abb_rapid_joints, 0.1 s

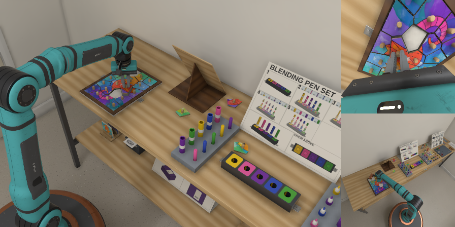R joints -44 5 104 0 71 -34, 516 445 45, 0 0 -100, -98 20 0, 11. Base. Camera 370 -842 1092, 19 69 -69, 96 -27 -1
MoveAbsJ [-44.3,5.4,103.7,0.2,70.6,-34.4], vmax, fine, tool0;
g_MoveTo 10.8;
Set_base [0.0,0.0,0.0];

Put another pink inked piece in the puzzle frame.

MoveAbsJ [-44.3,5.4,104.0,0.2,70.3,-34.3], vmax, fine, tool0;
g_MoveTo 0.0;
Set_base [0.0,-0.2,0.0];
